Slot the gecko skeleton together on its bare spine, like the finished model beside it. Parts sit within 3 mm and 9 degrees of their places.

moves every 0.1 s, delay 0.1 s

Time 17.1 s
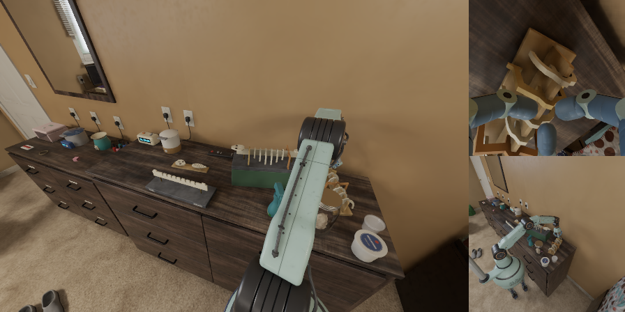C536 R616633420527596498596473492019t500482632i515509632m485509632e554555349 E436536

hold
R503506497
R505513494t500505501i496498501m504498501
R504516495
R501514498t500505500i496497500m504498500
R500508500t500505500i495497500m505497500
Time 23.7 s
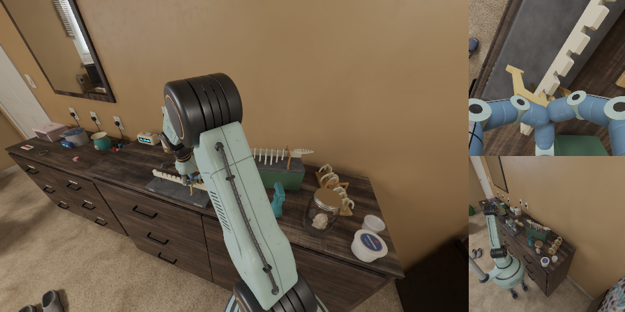C536 R452633393509598520535478591002t500494630i510503632m490503632e485525320 E436536

R500512500
R500511500
R500507500
hold
hold
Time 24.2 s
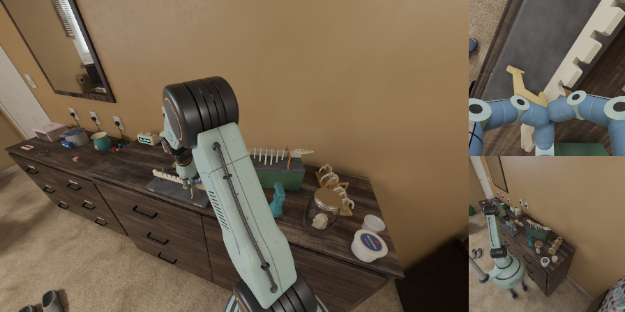C536 R452638393509598520535478591002t500494630i510503632m490503632e484526321 E436536

Ri491497494m509497494
Rt500501499i497499498m503499498
Rt500499500i501500500m499500500
Rt500497500i503502500m497502500
Rt500494500i505503500m495503500
Rt500492501i505504500m495504500
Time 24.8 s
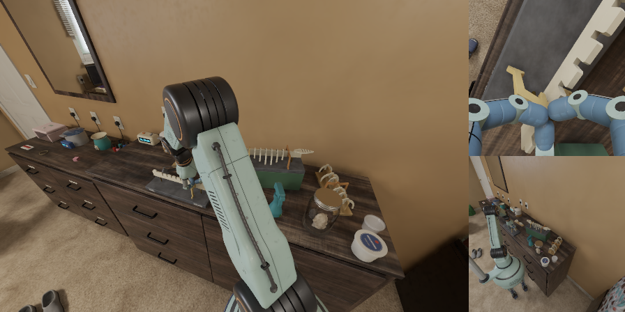C536 R452638393509598520535478591006t500492630i511504632m489504632e484526321 E436536

Rt500493502i503504500m497504500
R500500500t500495502
hold
hold
R500497500
R501491502
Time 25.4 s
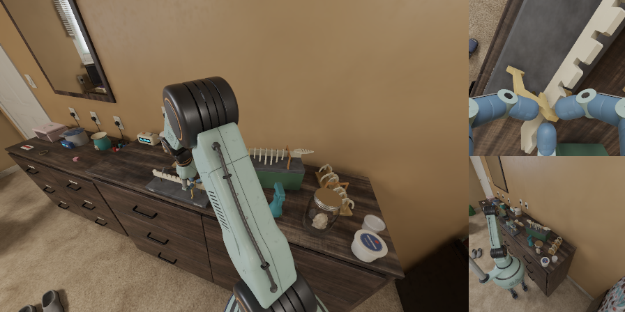C536 R452638393509598520535478591018t500483632i515508632m485508632e484526321 E436536

R502487505
R505493511
R506501515
R504507512
R501509505
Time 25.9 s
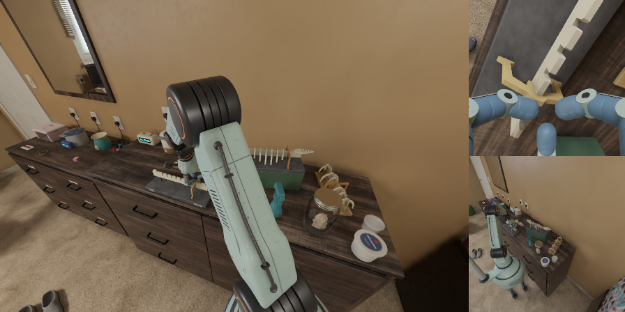C536 R454635398509598520535478591018t500483632i515508632m485508632e485526323 E436536

R500507500
Rt500498502
hold
Rt500496504
R500500500
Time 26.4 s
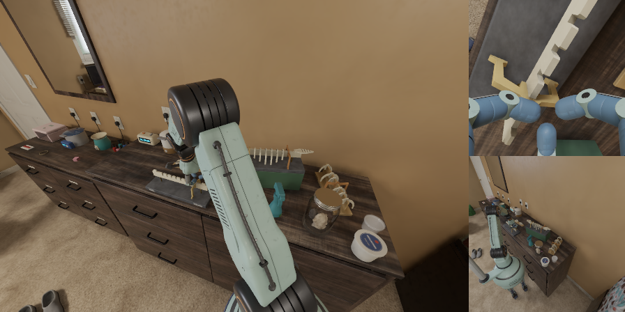C536 R454637399508598520535478591017t500485630i515508632m485508632e484527324 E436536

R501489500t500495504
R504476500t500496504
R516467498500503500500t500499500
R530466495500507499500t500502499
R541471493501510499500
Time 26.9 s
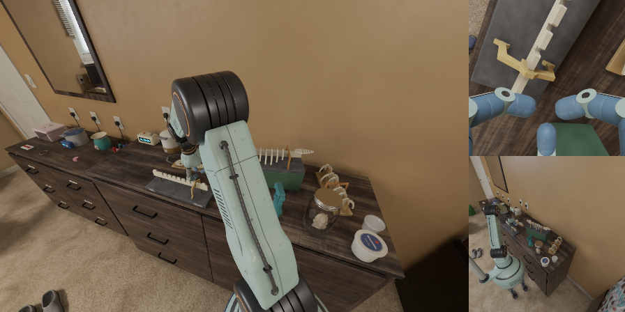C536 R459626398509598520538478590020t500481634i515508632m485508632e488524320 E436536

R546477493501511499500
R549480493500511499500
R550481494500511499500
R552482494500511499500
R552483494500511498500
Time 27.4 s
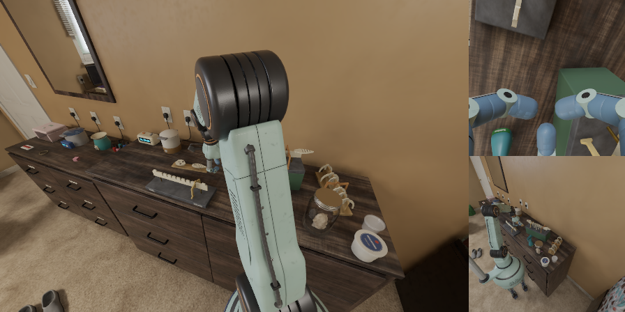C536 R485614394514597519555477580019t500482633i515508632m485509632e499516309 E436536

R552485496500510498500
R553487497500510498500
R554489498501512499500
R554491499501514499500
R553492500500515498500
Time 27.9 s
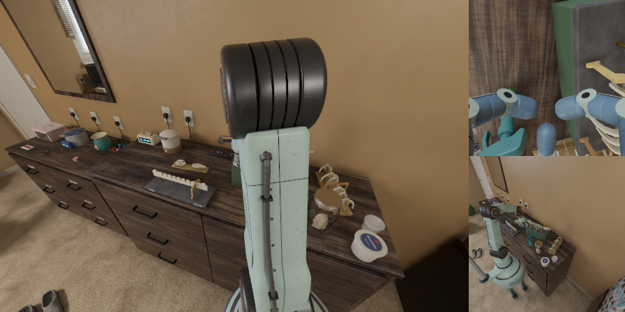C536 R514607392518597516570476567019t500482633i515508632m485509632e507513303 E436536

R554494500500515498500
R554496501501514498500
R555496502501513498500
R554497502500512498500
R555497502500513498500
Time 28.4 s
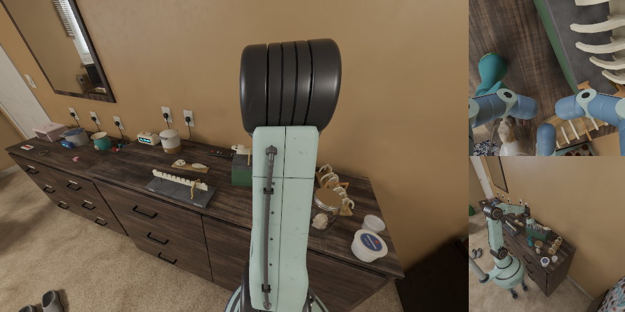C536 R544603392524596511585474546019t500482633i515508632m485509632e513513305 E436536

R554498502501513498500
R554498502501513498500
R554500503501513498500
R554502504501514498500
R552505505501516498500
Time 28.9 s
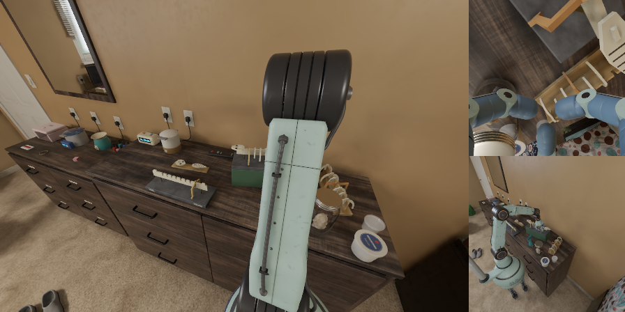C536 R577603393528596505593471521019t500482633i515508632m485509632e524517315 E436536

R550508506501516499500
R549514508501512499500
R549520509500508499500
R547526511500506498500
R542531513501506498500
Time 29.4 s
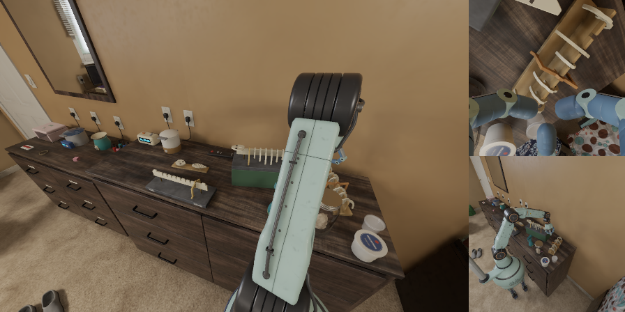C536 R601610397529596500596471502019t500482633i515508632m485509632e536524326 E436536

R535538514501507499500
R527542513501506499500
R517540508500503499500
R507533504500501499500
R501519501
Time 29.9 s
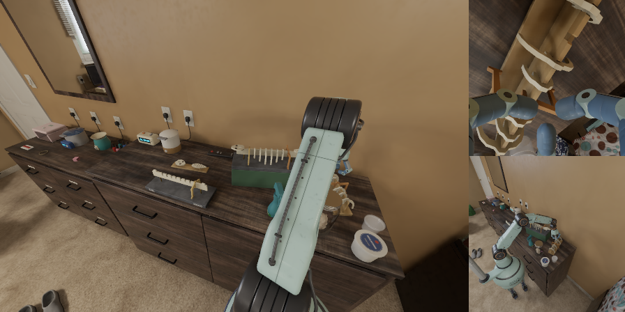C536 R616630402530595497595470493019t500482633i515508632m485509632e550539338 E436536

R499506500
R499500500
hold
R500501500
R500507500
R500513500501500500500t500505499i496498500m504498500
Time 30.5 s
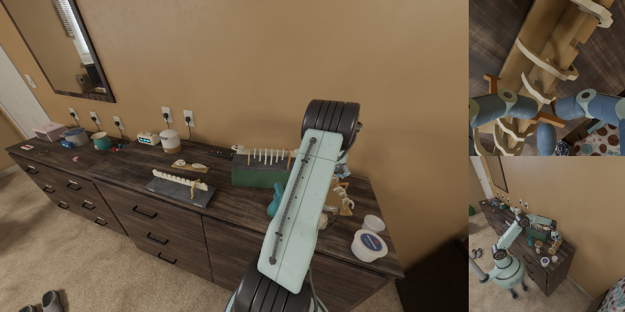C536 R616633402531595497595469492019t500482633i515508632m485509632e551540339 E436536

R499515500
R499514500t500505499i496498500m504498500
R500508500t500504500i496498500m504498500
Rt500504500i496498500m504498500
Rt500504500i496498500m504498500
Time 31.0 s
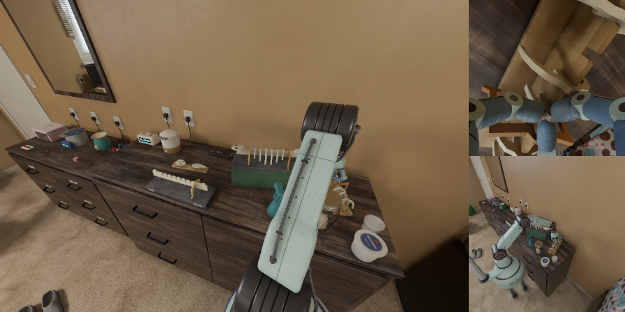C536 R616640403531595498595469492008t500488632i511506632m489506632e551542341 E436536

Rt500504500i500501500m499500500
Rt500501499i497499498m503498498
Rt500501499i495497496m506497496
R501500500t500500499
R500491500t500502499i493497496m507498496
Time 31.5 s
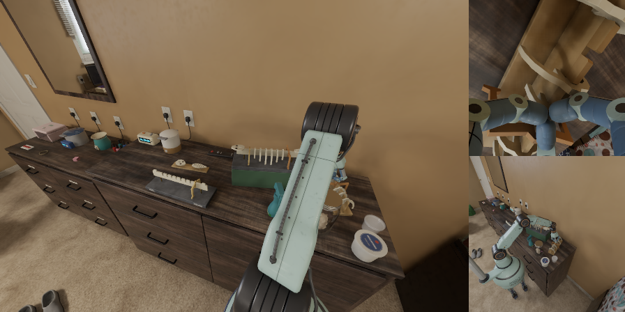C536 R616639402531595498595469492004t500492632i510505633m490505633e552542341 E436536

R500482500t500503499m508498496
R500475500t500503499i491497495m508498495
R499470499500499500500i490497494m509497494
R493463493499498500500i489496493m510497493
R485459486499497500500t500503498i489496492m511497492
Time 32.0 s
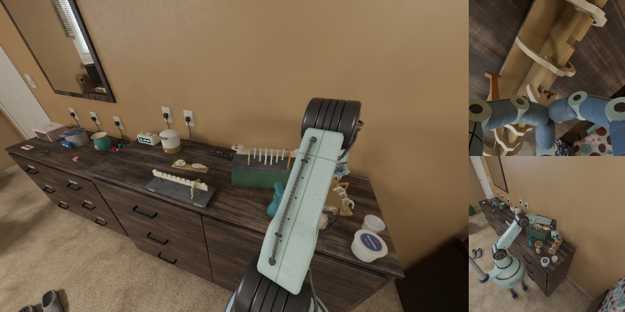C536 R616629402531595498595469493003t500493631i510504633m490504633e550538338 E436536

R472463484500497501500i488496492m512497492
R461469484500496501500i487496491m513497491
R456477487499493501500t500504498i487495490m514496490
R454482490499490501500t500503498
R451485493499487501500i486496490m514497490
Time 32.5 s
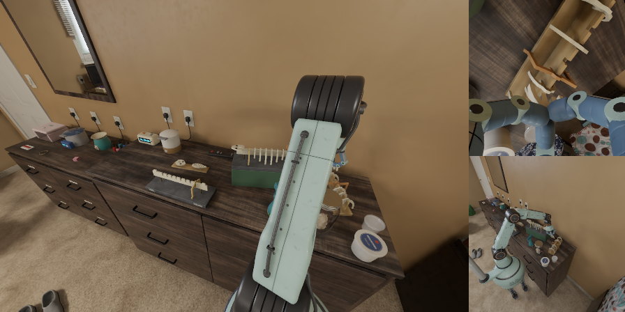C536 R600611395530595501595470501002t500494631i510504633m490504633e537524325 E436536

R449488495498486501500
R448489496498486502500
R447491497499487502500
R447491498499488502500t500502499
R447491498499489502500i486496489
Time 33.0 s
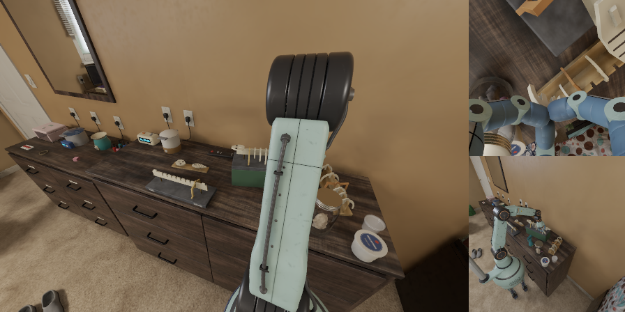C536 R572605392528596506592471525002t500494630i510504633m490504633e522516313 E436536

R447491498499489502500
R448492498499489501500i485497489
R447493498499488501500i486497490m514498490
R446495499499488502500t500501500
R447497499499488502500m515498490
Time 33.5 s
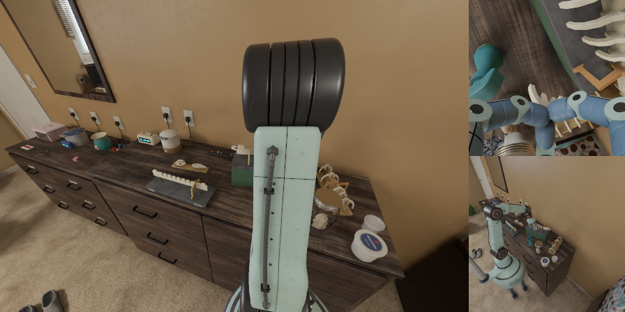C536 R543600391525596511585473545002t500494630i510504633m490504633e513512304 E436536

R446499500499488502500i485497489
R447502501499488502500
R447505501499488502500m515498489
R448508502500489502500
R447510502500489501500
